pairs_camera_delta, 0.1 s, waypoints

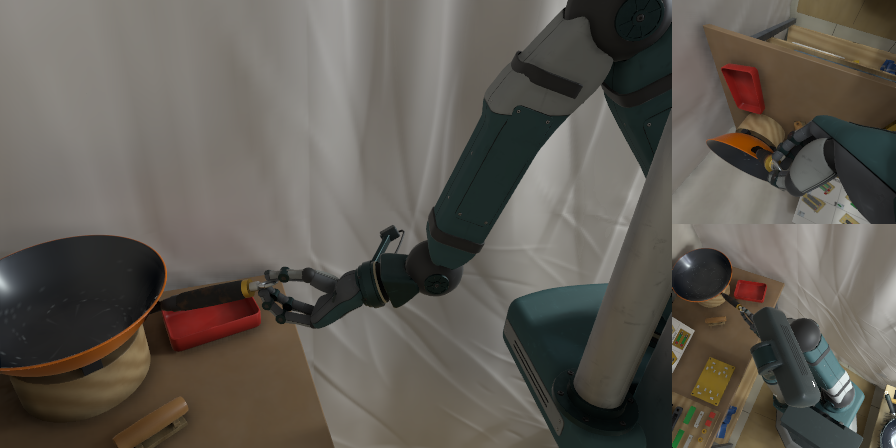R -94 89 747, -95 -30 2, -27 87 40, 11, tips 15 33 124, 24 60 126, 6 59 125. Base. Camera 1468, 1 -85 -52

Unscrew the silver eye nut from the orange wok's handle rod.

position x=+0 y=+0 z=+0 rotation rx=-0.6 ry=+0.3 rz=+0.2 grip=+21 thumb thumb_x=+0 thumb_y=-11 thumb_z=+0 index index_x=+0 index_y=+12 index_z=-1 middle middle_x=+0 middle_y=+12 middle_z=+0 | base forward=+0 left=+0 turn_left=+0.0
